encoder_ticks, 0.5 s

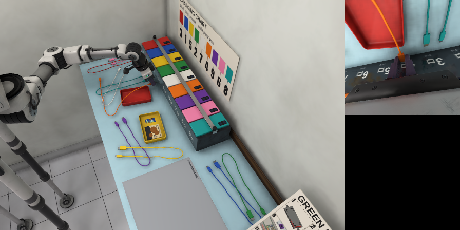R joints -60 80 85 99 -72 -79 -28, 823 77 851, 33 -8 -94, 19 98 -2, 15. Torso joints 610. Base. Camera 372 -816 1799, 34 53 -78, 84 -55 -1
1366,2953,3018,3177,1227,1154,1729,15,610,0,0,2048

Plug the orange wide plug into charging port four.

1376,2956,3016,3170,1233,1152,1720,0,610,0,0,2048
